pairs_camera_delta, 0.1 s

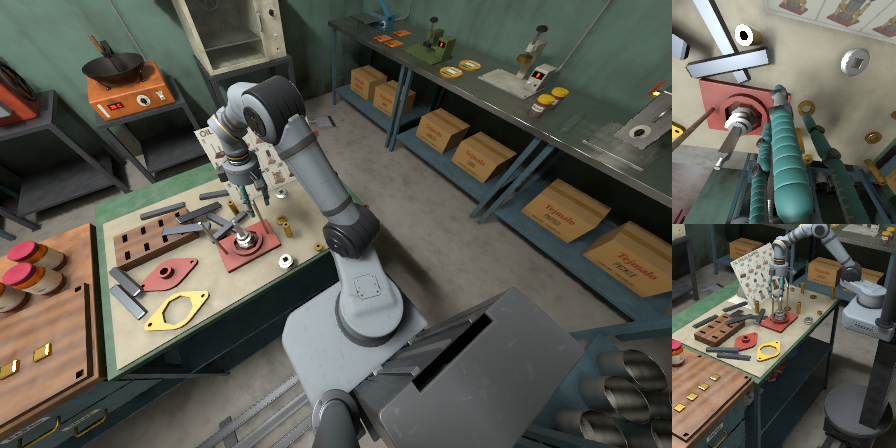R -288 -67 803, -5 61 79, 6 -79 61, 64. Base. Camera 746, 0 -55 -83

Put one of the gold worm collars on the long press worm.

position x=+40 y=-1 z=+32 rotation rx=-1.0 ry=+1.0 rz=+2.4 | base forward=+0 left=+0 turn_left=+0.0
